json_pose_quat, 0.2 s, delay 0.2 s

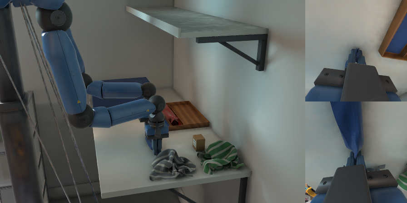R 447 -148 12, 0 0 -100, 100 -8 0, 9. L 466 35 12, 0 0 -100, 100 -8 0, 9. Base. Camera 65 -1323 709, 28 89 -35, 95 -30 -1
{"right": {"position": [0.447, -0.148, 0.012], "rotation": [0.000, 0.735, 0.678, 0.000], "gripper": 0.009}, "left": {"position": [0.466, 0.035, 0.012], "rotation": [0.001, 0.734, 0.679, -0.001], "gripper": 0.009}, "base": [0.000, 0.000, 0.000]}

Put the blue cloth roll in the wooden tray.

{"right": {"position": [0.447, -0.148, 0.011], "gripper": 0.004}, "left": {"gripper": 0.004}}
